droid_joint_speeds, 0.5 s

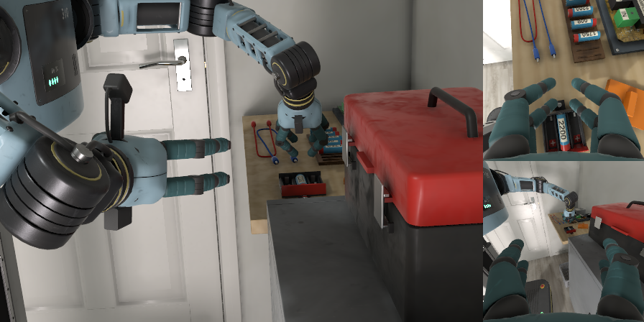R joints 9 120 -48 110 19 78 141, 342 -314 236, 18 97 -19, 98 -19 -4, 112, tips 19 -66 131, 19 66 131, -19 66 131, -19 -66 131. L joints 88 39 -105 95 -114 103 54, 494 281 74, 4 57 -82, 100 -6 0, 22, tips 19 19 131, 19 -19 131, -19 -17 131, -19 17 131. Torso joints 716. Base. Camera 498 -986 444, -10 95 -30, 99 8 -6

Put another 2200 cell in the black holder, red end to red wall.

[0.00, 0.00, 0.00, 0.00, 0.00, 0.00, 0.00, 0.00, 0.000, 0.000, 0.000, 0.000, 0.000, 0.000, 0.000, 0.000, 0.000, 0.000, 0.000, 0.000, 0.16, 0.67, -0.14, 0.38, -0.40, -0.47, -0.87, 0.79, 0.000, -0.003, 0.000, 0.000, 0.002, 0.000, 0.000, 0.000, 0.000, 0.000, 0.000, 0.000, 0.000, 0.000, 0.000, 0.002]
